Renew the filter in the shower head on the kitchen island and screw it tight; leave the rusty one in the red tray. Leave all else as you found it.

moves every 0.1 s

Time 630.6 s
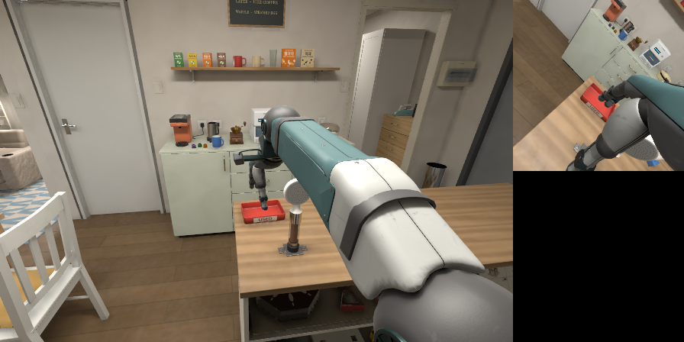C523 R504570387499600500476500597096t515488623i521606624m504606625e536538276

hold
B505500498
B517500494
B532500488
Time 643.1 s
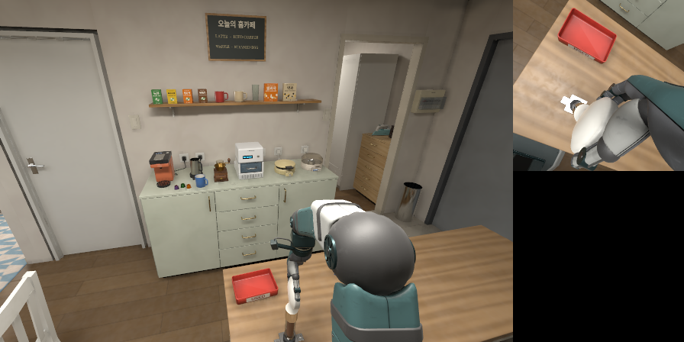C523 R532650377498580439503561580079t514499625i522599625m504587625e537547309

R500499500502501500500t500496500i500503501m500506500
R500498499510499500500t501489498i499507499m500520499
R501497498519498500500m501522499
R506495496530498500500t501493499i499503499m501516499
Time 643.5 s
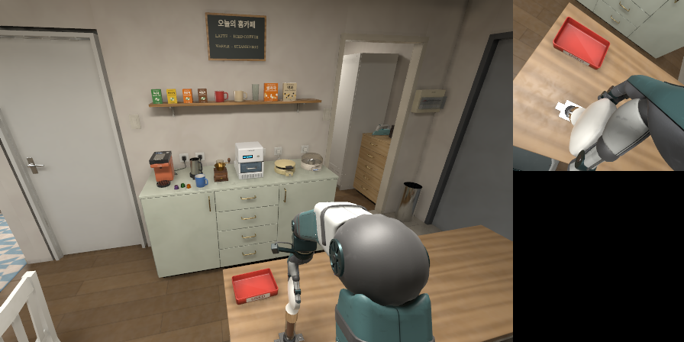C523 R533649377498587452502548587096t515490623i522605624m504605625e538544301

R511494495537500499500i500501500m501503500
R517494498534502499500m500497500
R520496505525504499500t500501500
R519499518513504499500m500498500
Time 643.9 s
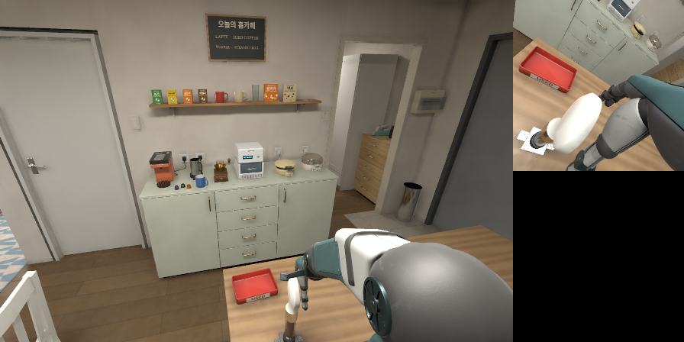C523 R539648379500600497505503600096t515487623i521606624m504607625e538539284

R515500527504503499500
R506500531500500500500
R497500530500499500500
R489499529500497500500
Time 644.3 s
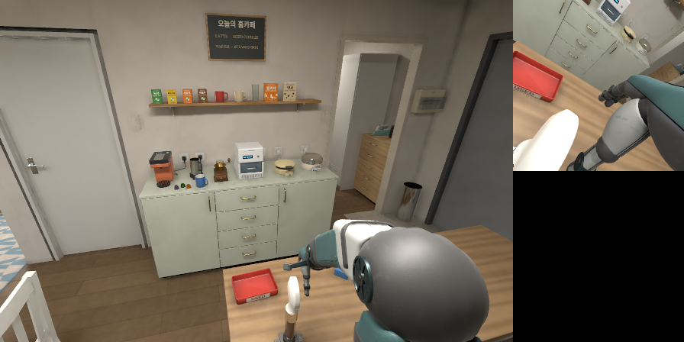C523 R542648391500600500506500600096t515488623i521606624m504607625e539541293

R483499527500496500500
R477500521501495500500
R472500512501494500500
R468499501501493500500
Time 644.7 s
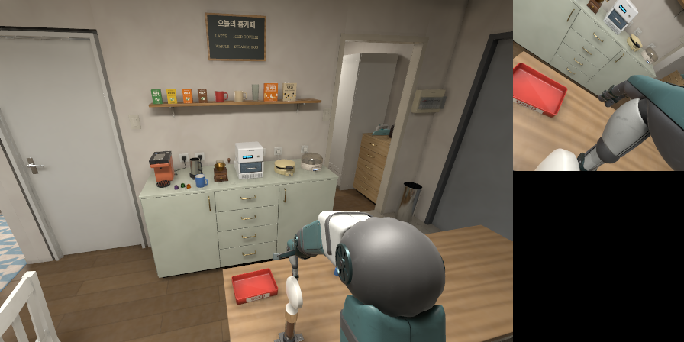C523 R532647400500600500498500600096t514488623i521606624m504607625e537543300

R469499492500493500500
R475500482500494500500t503500500
R482499475500496500500
R494499470
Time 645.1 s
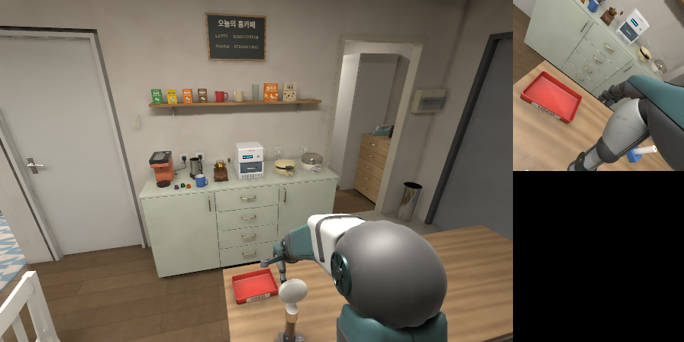C523 R522647394501600500489500599096t515490623i521606624m504607625e535542295

R505500470500501501500t502497499
R513500477500503501500
R517500485500504500500
R512500493t499498499
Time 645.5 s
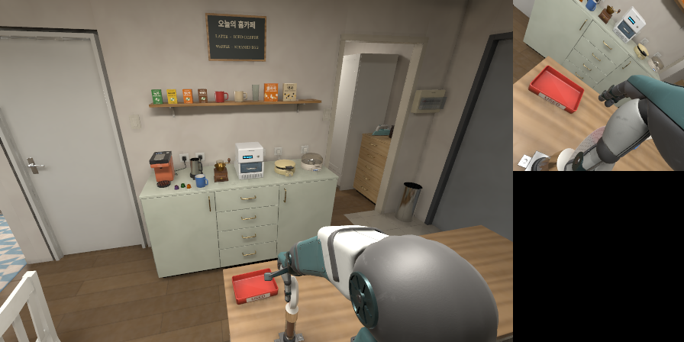C523 R526647384500600501493499600096t518489623i521606624m504607625e537539287

R504500498499501500500t499499499
Rt499500499
Rt499501500
Rt499502500
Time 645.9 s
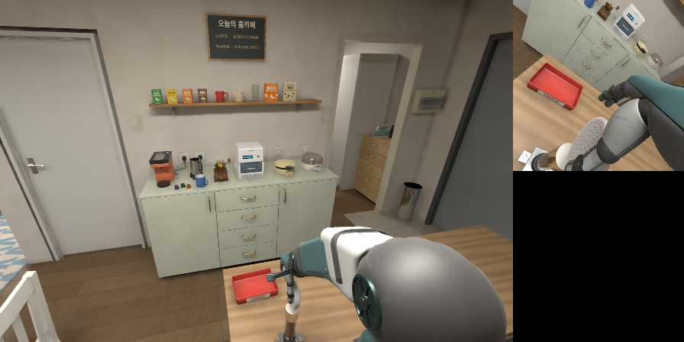C523 R527647383500600500494500600096t518489622i521606624m504607625e537539286

R503500500t498504501
R512500499500503500500
R520499500500505500500t497503500
R526499506500506500500t497502500
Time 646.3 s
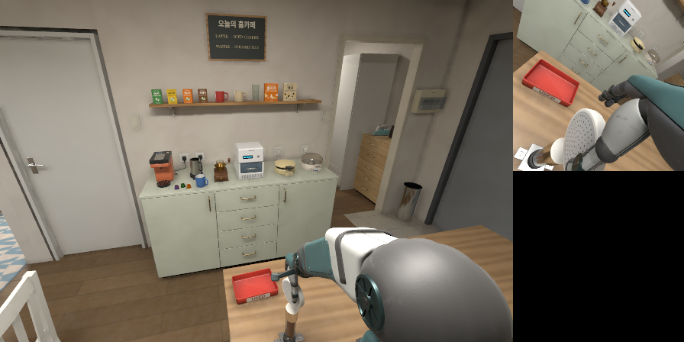C523 R532647383500600500498500600096t517491623i521606624m504607625e538539286

R526500515500506500500t496501500
R520500523500505500500
R511500528
R499500529500499500500
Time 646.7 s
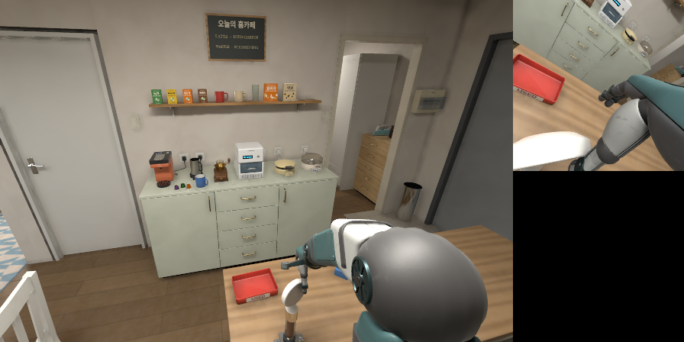C523 R540647392500600500505500600096t514491622i521606624m504607625e539541293

R487500527500497500500
R477499520501495500500t501502501
R472499510501493500500t502501500
R470499500501493500500t503501500
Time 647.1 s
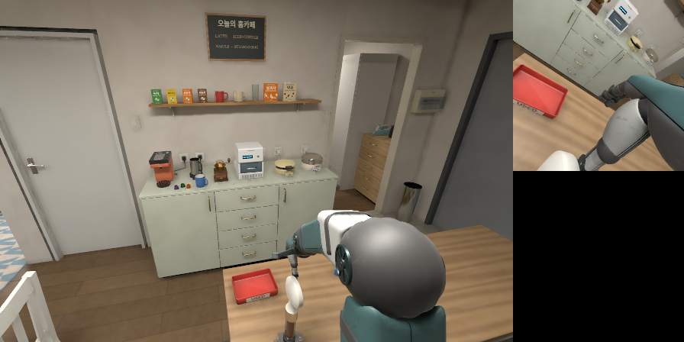C523 R532647400500600500498500600096t512492623i521606624m504607625e537543299

R471500490500494500500t504500500
R475500480500495500500
R484500474500496500500t504499500
R496500470500499500500t503499500
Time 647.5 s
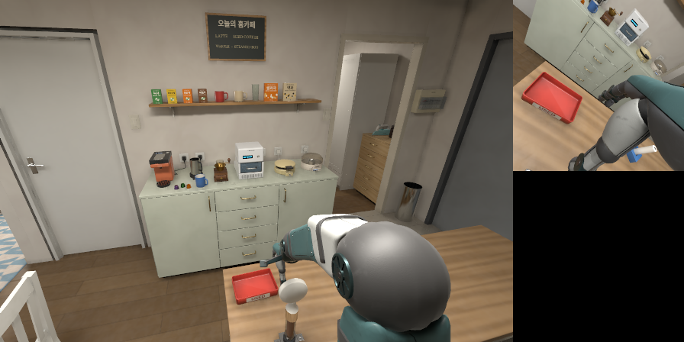C523 R522647393500600500490500599096t516494623i521606624m504607625e535541294

R508499471500502500500
R519499477500504500500
R527500486500506500500
R531500496499508500500t499499500
